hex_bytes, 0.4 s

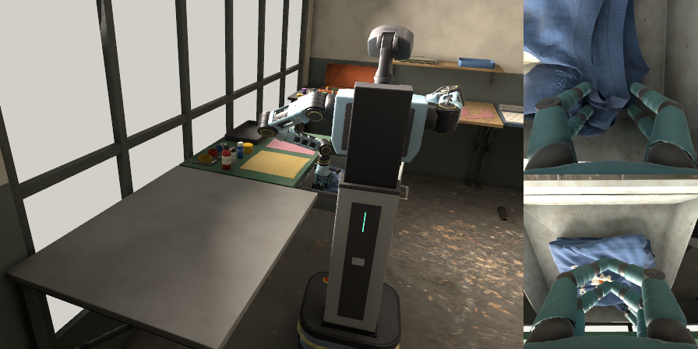R 573 711 1829, 0 100 0, -38 0 -93, 0, tips 19 -7 128, 19 3 125, -19 5 127, -19 -5 127. L 331 861 1815, 8 99 11, -56 13 -82, 50, tips 19 33 132, 19 -33 131, -19 -33 131, -19 33 131. Base. Camera 1512, 1 40 91, 100 -3 0

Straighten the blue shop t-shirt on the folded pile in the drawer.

8237F37D284B7CC81CD198006C68848009AC8C18009B18CE80064F8CE8017F174B8188037A4893800800800800800800800800800800800800800800800
